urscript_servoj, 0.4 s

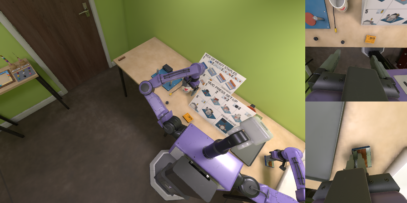R joints 104 78 64 99 -62 -92 23, 475 -439 29, 0 0 -100, 42 -91 0, 12. L joints 153 75 60 117 -4 -145 86, 369 330 310, 0 0 -100, -26 -97 0, 94. Torso joints 667. Base. Camera -278 152 1145, 40 31 -86, 67 -74 5
servoj([1.8126, 1.3572, 1.1176, 1.7249, -1.0746, -1.6127, 0.3971]) # right
rq_move(223) # right
servoj([2.6755, 1.3175, 1.0488, 2.0471, -0.0748, -2.5287, 1.4956]) # left
rq_move(0) # left
set_torso([0.667])
set_base([0.000, 0.000, 0.0000])

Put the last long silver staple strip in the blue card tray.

servoj([1.8122, 1.3569, 1.1178, 1.7244, -1.0735, -1.6128, 0.3964]) # right
rq_move(182) # right
set_base([0.000, 0.000, 0.0002])
